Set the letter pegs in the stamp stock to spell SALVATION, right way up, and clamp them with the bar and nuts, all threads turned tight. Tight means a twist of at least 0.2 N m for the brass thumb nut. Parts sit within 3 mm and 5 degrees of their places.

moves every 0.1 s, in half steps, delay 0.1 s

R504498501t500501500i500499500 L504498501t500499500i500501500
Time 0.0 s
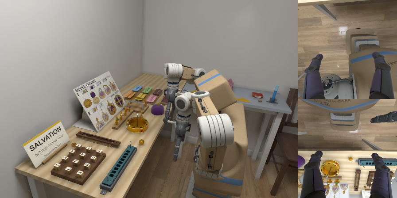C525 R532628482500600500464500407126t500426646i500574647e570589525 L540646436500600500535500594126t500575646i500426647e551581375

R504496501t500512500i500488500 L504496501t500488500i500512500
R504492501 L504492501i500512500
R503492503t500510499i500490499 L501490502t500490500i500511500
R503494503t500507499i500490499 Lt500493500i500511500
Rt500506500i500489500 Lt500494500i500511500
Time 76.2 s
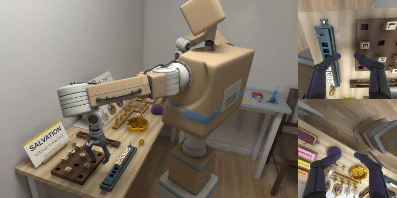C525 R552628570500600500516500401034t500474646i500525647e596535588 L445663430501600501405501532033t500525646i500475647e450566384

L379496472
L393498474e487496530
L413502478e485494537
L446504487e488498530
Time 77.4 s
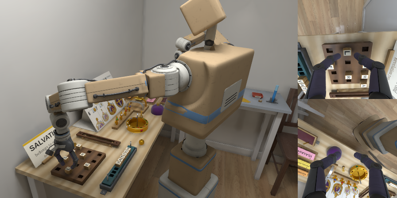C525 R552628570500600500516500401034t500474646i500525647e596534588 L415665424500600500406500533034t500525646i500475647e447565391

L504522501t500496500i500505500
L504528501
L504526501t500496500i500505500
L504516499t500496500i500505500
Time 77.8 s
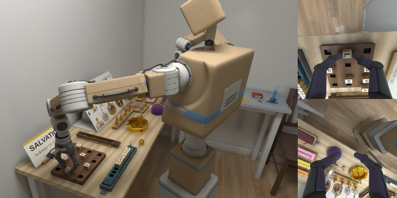C525 R552628570500600500516500401034t500474646i500525647e596534588 L415670424500600500406500533026t500522646i500479647e447567392

Lt500496500
L502492499t500496498i500508497
L502482500t500485493i500524489
L502456500t500475488i500537479
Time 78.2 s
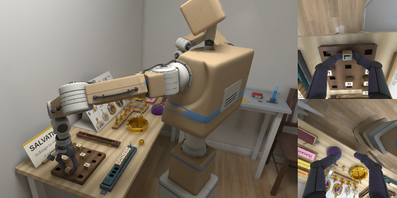C525 R552628570500600500516500401034t500474646i500525647e596534588 L416671424500600500406500533022t500520645i500481646e447568393

L506434501t500473487i500539477
L522434501t500473487i500539477
L542446506
L574468510
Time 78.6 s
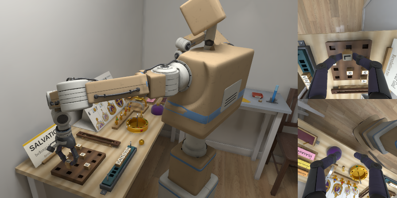C525 R552628570500600500516500401034t500474646i500525647e596534588 L420658424500600501406499533019t500518645i500482646e449563386

L602488513
L621496518
L630498517
L632498518
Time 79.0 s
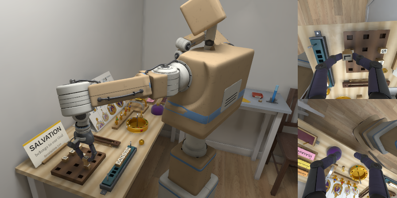C525 R552628570500600500516500401034t500474646i500525647e596534588 L443657427499600500406499533019t500518645i500482646e452563380

L626498517e491504520
L610504515
L587508513
L552510507
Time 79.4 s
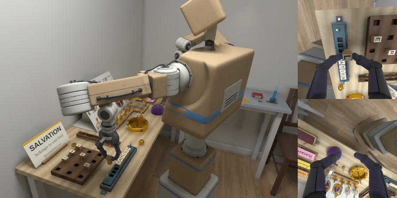C525 R552628570500600500516500401034t500474646i500525647e596535588 L463658430499600500406499533019t500518645i500482646e450564383

L526512502
L510508500
L504504499
hold
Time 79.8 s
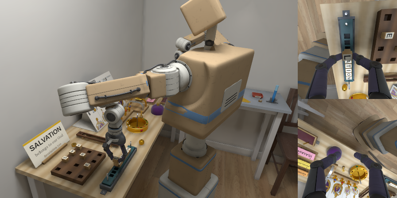C525 R552628570500600500516500401034t500474646i500525647e596535588 L468660430500600500406500533019t500518645i500482646e449566387

hold
hold
L500512500
L500526500500498500500
L502530499
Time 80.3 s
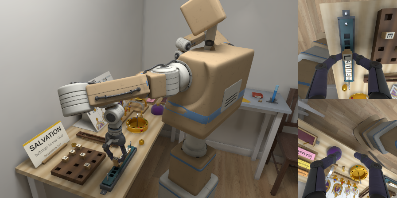C525 R552628570500600500516500401034t500474646i500525647e596535588 L468662430500600500406500533019t500518645i500482646e449568388

L502524499
L502512499
hold
L502498500
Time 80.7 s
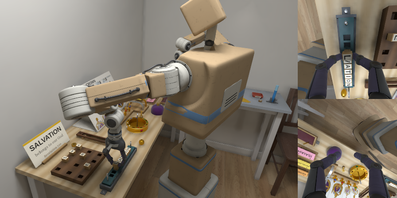C525 R552628570500600500516500401034t500474646i500525647e596535588 L468667430500600500405500532019t500518645i500482646e449570388

hold
L502500500
L502508499
L502516499t500479491i500531485
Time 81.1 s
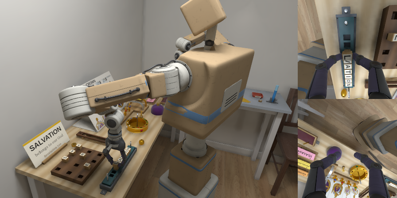C525 R552628570500600500516500401034t500474646i500525647e596535588 L468667430500600500405500532019t500518645i500482646e449570388

L502518499t500493497i500511496
L502512500t500501500i500499500
L502502500t500503500i500497500
L502490500t500504500i500497500
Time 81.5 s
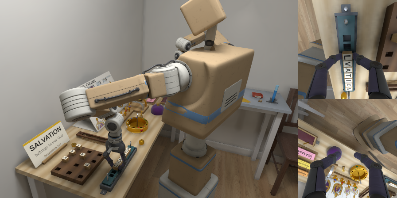C525 R552628570500600500516500401034t500474646i500525647e596535588 L468671430500600500405500532023t500520645i500480646e449572389

L502470499
L500454502t500501500i500498500
L485460513t500501500i500497500
L464476522t500502501
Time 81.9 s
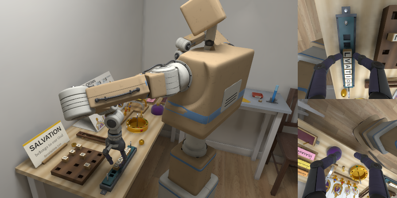C525 R552628570500600500516500401034t500474646i500525647e596535588 L468666430500600501405500532028t500523645i500478646e449569388

L434490541
L412496557e481488551
L397496565e479486561
L395496565i500499500
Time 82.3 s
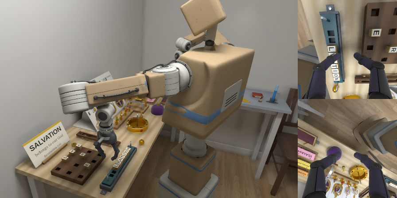C525 R552628570500600500516500401034t500474646i500525647e596535588 L455663439501600500405501532033t500525646i500476646e446567393

L397496565
L395496567
L395498567
L400498564
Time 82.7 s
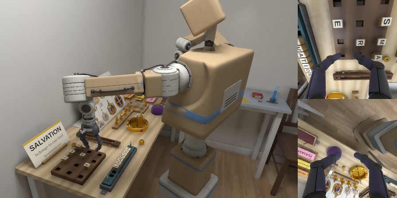C525 R552628570500600500516500401034t500474646i500525647e596535588 L433663453501600500405501532034t500525646i500475646e443566408

L420500550
L442502535
L471506516
L493506504
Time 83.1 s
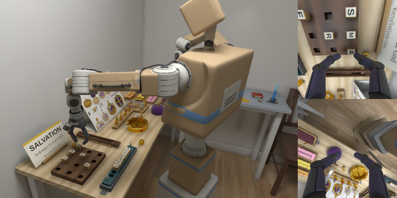C525 R552628570500600500516500401034t500474646i500525647e596535588 L415663465501600500405501532034t500525646i500475646e444568427

L500502498
hold
hold
hold
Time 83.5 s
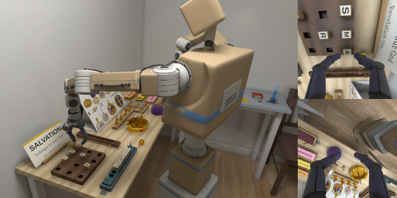C525 R552628570500600500516500401034t500474646i500525647e597535588 L414665466500600500405500532034t500525646i500475646e445569429

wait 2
L505498497
hold
L503498497
hold
